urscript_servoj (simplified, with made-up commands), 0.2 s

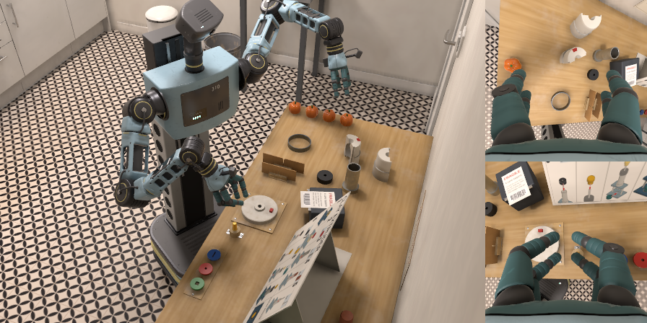R joints 36 31 -19 124 55 -100 111, 491 -125 157, 46 41 -79, 50 -85 -16, 16, tips 19 -17 130, 19 16 129, -19 16 129, -19 -16 129. L joints 56 135 -40 125 123 -69 136, 333 454 254, 43 -1 -90, 62 -73 30, 112, tips 19 66 131, 19 -66 131, -19 -66 131, -19 66 131. Torso joints 604. Base. Camera 1392 -738 1291, -61 43 -67, 58 81 -1
right: servoj([0.6350, 0.5430, -0.3369, 2.1717, 0.9598, -1.7371, 1.9385])
right: rq_move(218)
right: set_thumb([0.019, -0.017, 0.130])
right: set_index([0.019, 0.016, 0.129])
right: set_middle([-0.019, 0.016, 0.129])
right: set_ring([-0.019, -0.016, 0.129])
left: servoj([0.9705, 2.3528, -0.6906, 2.1807, 2.1402, -1.2054, 2.3666])
left: rq_move(0)
left: set_thumb([0.019, 0.066, 0.131])
left: set_index([0.019, -0.066, 0.131])
left: set_middle([-0.019, -0.066, 0.131])
left: set_ring([-0.019, 0.066, 0.131])
set_torso([0.604])
set_base([0.000, 0.000, 0.0000])

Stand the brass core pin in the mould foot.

right: servoj([0.6720, 0.5324, -0.4689, 2.1360, 0.7860, -1.8113, 2.0800])
right: rq_move(190)
right: set_thumb([0.019, -0.022, 0.131])
right: set_index([0.019, 0.022, 0.131])
right: set_middle([-0.019, 0.022, 0.131])
right: set_ring([-0.019, -0.022, 0.131])
